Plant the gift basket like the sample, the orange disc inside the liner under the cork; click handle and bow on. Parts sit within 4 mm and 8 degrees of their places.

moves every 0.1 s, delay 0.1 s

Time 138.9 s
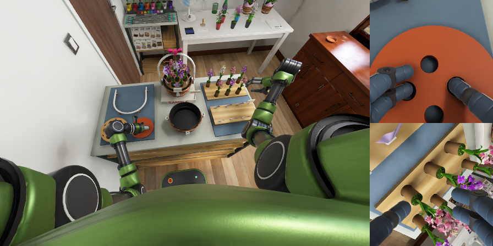C564 R615659395449576541424438521046t500468645i512531647m488531647e590637306 L432697339494586550599510496040t500528645i512472646m488472646e454659234

hold
Lt500498501i500504500m500504500
Lt500489500i500511500m500512500
L499506499i500512500
Lt500488500i500511500m500512500
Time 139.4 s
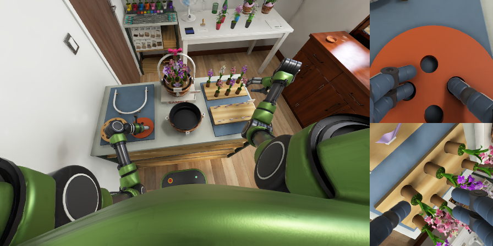C564 R615659395449576541424438521046t500468645i512531647m488531647e590637306 L432697339493586550599511496029t500523645i512479647m488474647e454659234

Lt500504500i500505500m500501500
Lt500498499i500499500m500502499
Lt500484493i500509496m500514495
Lt500470485i500520490m500525491
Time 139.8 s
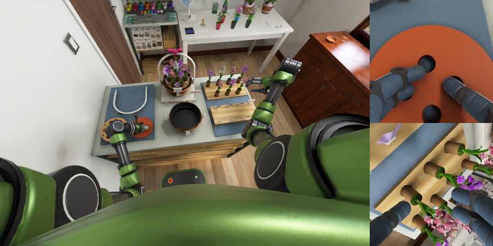C564 R615659395449576541424438521046t500468645i512531647m488531647e590637306 L432697339493586550599511496025t500521645i512484646m488473646e454659234

Lt500462478i500528485m500535486
L499505498t500466480i500520489
Lt500472484i500509495m500539484
Lt500474485i500504499m500537486
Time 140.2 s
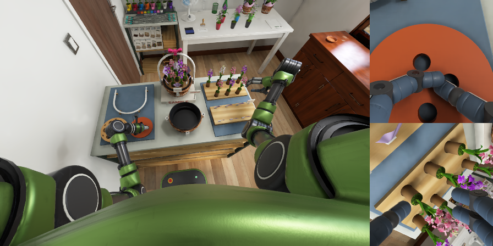C564 R615659395449576541424438521046t500468645i512531647m488531647e590637306 L433697339493586550599511496007t500511641i512504636m488470647e454659234

hold
Lt500474484
L498504499
L498497498
L499488499
L503477500
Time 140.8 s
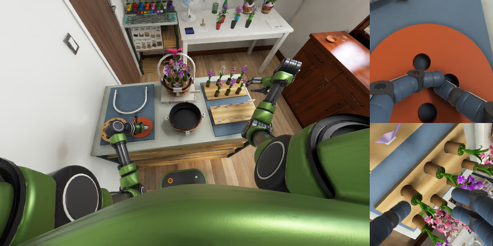C564 R615659395449576541424438521046t500468645i512531647m488531647e590637306 L433697338493587549599511496007t500511641i512504637m488470647e454659234

L511467501t500478488i500501499m500534488
L524460504500500499500t500483492i500497502m500529491
L536456506t500488496i500493504m500524494
L547454509501500498500t500486494i500495503m500526493
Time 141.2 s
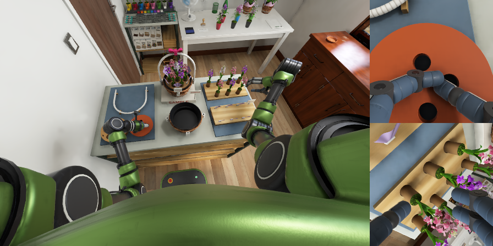C564 R615659395449576541424438521046t500468645i512531647m488531647e591637305 L438686339493587549599510496007t500511641i512503638m488471647e453659235

L553455510501500498500t500482491i500499500m500528491
L559459510t500478487i500505497m500530489
L563464510t500475484i500508495m500533487
L568473510t500472482i500509495m500536485
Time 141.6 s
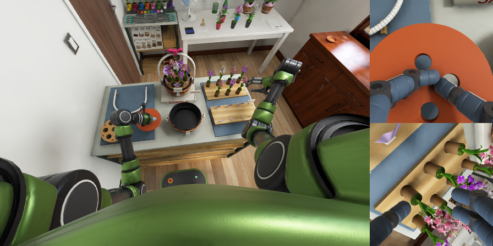C564 R615659395449576541424438521046t500468645i512531647m488531647e591637305 L456671343494587550600509496008t500512642i512501639m488472647e452659240

L571482511
L573490510
L573495510i500505497
L572499509500501500500
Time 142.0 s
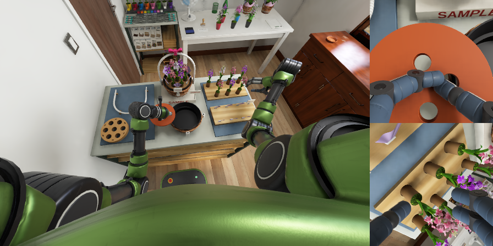C564 R615659395450576541424438521046t500468645i512531647m488531647e591637305 L480665348494587550600509496007t500511642i512504638m488471647e454658248

L569503508
L558510507500501501500
L544517505
L526521503
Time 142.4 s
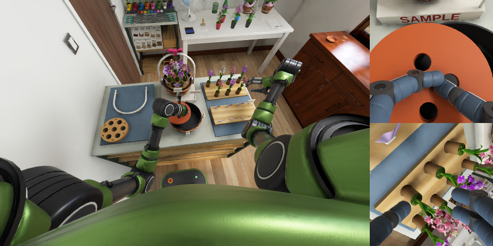C564 R615659395449576541424438521046t500468645i512531647m488531647e590637305 L503667351493587549599510496007t500511642i512504638m488471647e460657254

L511520500
L502514499
hold
hold
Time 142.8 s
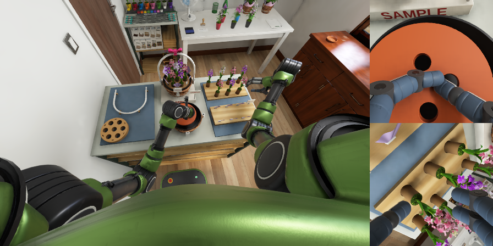C564 R615659395449576541424438521046t500468645i512531647m488531647e590637305 L508673352493587550599510495007t500511642i512504638m488471647e460657253

hold
hold
L502506498499501498500
L504514498497501497500
L504523498497501497500
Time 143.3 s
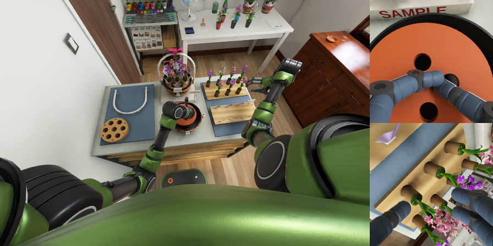C564 R615659395449576541424438521046t500468645i512531647m488531647e590637305 L508675352494587549599509495007t500511642i512504638m488471647e459657253

L503528498498501498500
L501528498
L500524498
L500520498
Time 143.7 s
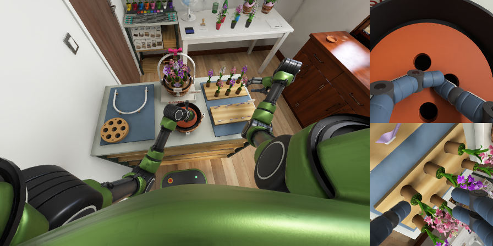C564 R615659395449576541424438521046t500468645i512531647m488531647e590637305 L509684352497588547600507494007t500511642i512504638m488471647e458657251

L499516498
L499510499
hold
hold
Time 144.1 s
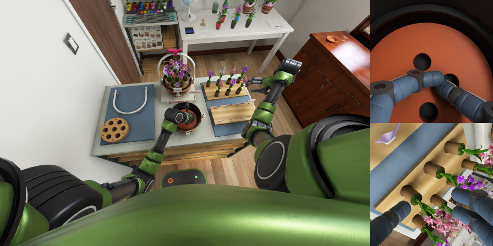C564 R615659395449576541424438521046t500468645i512531647m488531647e590637305 L509689352497588547600507493007t500511642i512504638m488471647e458658250

hold
Lt500494498i500490508m500514496
Lt500519508i500477509m500486500
Lt500525508m500480499
Lt500528507i500481503m500478499
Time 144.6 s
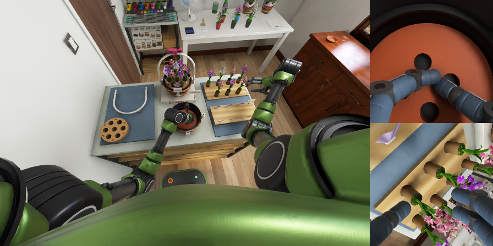C564 R615659395449576541424438521046t500468645i512531647m488531647e590637305 L509689352497588547600507493019t500516645i512492645m488469647e458658250

Lt500515502i500481501m500493499
Lt500504500i500481501m500495501
L500501499500500500500t500495497m500495502
Lt500487493i500491500m500494503
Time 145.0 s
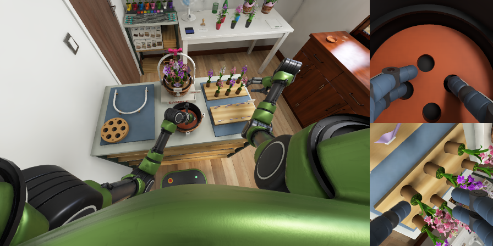C564 R615659395449576541424438521046t500468645i512531647m488531647e591637305 L509689352497588547600506493043t500528649i512470647m488465646e458658250

Lt500482490m500495503
Lt500487493m500499502
Lt500498501m500505500
Lt500506505m500509498
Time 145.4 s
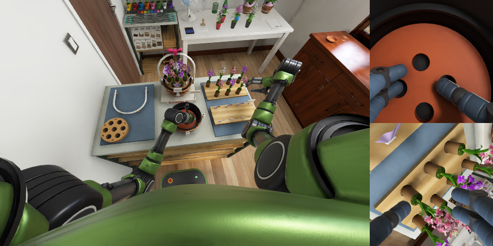C564 R615659395449576541424438521046t500468645i512531647m488531647e590637305 L510689352497588547600507493032t500511640i512464647m488460649e458658250

Lt500507505m500510496
Lm500508496
L499499499t500502501m500503497
Lm500497500
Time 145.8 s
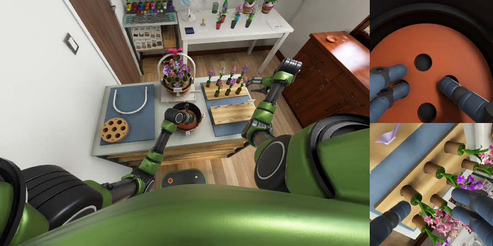C564 R615659395449576541424438521046t500468645i512531647m488531647e590637305 L510690352497588547600507493034t500518645i512464647m488469646e458658250

L499498499t500502501m500492502
L499490499t500501500
L499479499m500497501
L498466499502504499500
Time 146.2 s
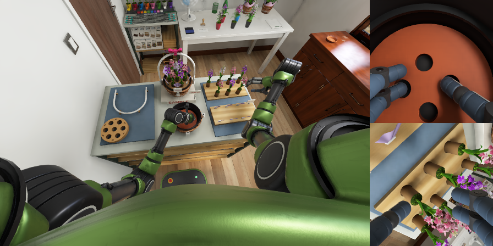C564 R615659395449576541424438521046t500468645i512531647m488531647e590637305 L510688352497588547600507493039t500519646i512464647m488463647e458657250

L497457498504509498500
L494445496507516497500
L492436494510521496500
L490428492512525495500
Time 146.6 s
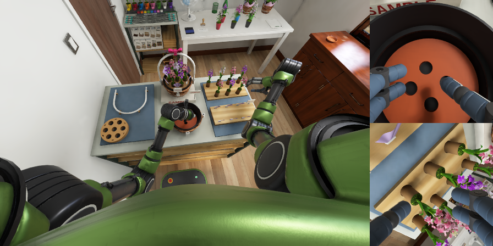C564 R615659395449576541424438521046t500468645i512531647m488531647e590637305 L509673351505586551598505482039t500519645i512464647m488463647e458657252

L489426491513526494500
L489430490513524495500
L490438490512521496500
L491453490510516497500
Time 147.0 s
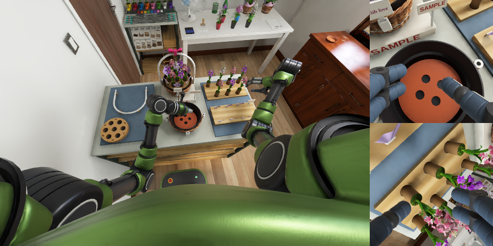C564 R615659395449576541424438521046t500468645i512531647m488531647e591637305 L506648349527576559589504455039t500519645i512464647m488463647e457656257

L493467491507510498500
L496482493504505499500
hold
L499497498
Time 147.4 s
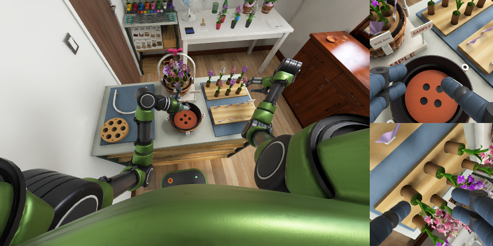C564 R615659395449576541424438521046t500468645i512531647m488531647e591637305 L504637346535570562583506445039t500519645i512464647m488463647e457656260

hold
hold
L492505502499498500500t500518500
L484511506498494500500t500526500i500492500m500492500
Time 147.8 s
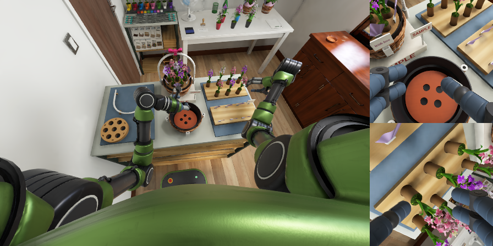C564 R615659395449576541424438521046t500468645i512531647m488531647e590637305 L504637346535570562583506445041t500522645i512464647m488463647e457656260

L471519510496489499500t500532500i500483500m500484500
L460525512496485499500t500525500i500481500m500482500
L448531510495480499500
L440534508496476500500
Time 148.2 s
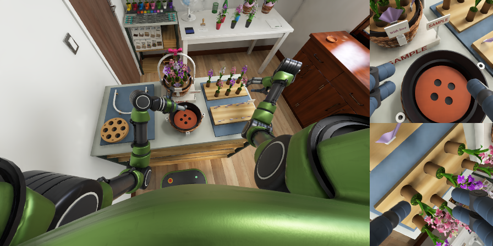C564 R615659395449576541424438521046t500468645i512531647m488531647e591637305 L492645350526573563591503459090t500554646i512447647m488447647e454657255

L436534503496474500500
L434533500497473501500
L433532497497472501500
L432531495497471501500
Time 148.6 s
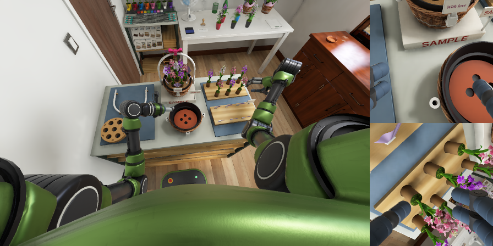C564 R615659395449576541424438521046t500468645i512531647m488531647e591637305 L469657351506576564599502488095t500557646i512445647m488445647e452658243

L431529491498471501500
L431527488498471501500
L431526486498470502500
L431526486498470502500
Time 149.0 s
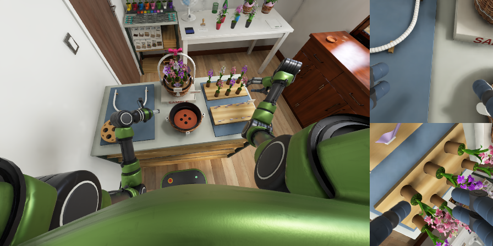C564 R615659395449576541424438521046t500468645i512531647m488531647e591637305 L446667348484578560597502522095t500557646i512445647m488445647e453659233

L431525485499470502500
L431525484499470502500
L431525484499470502500
L431525484499471502500
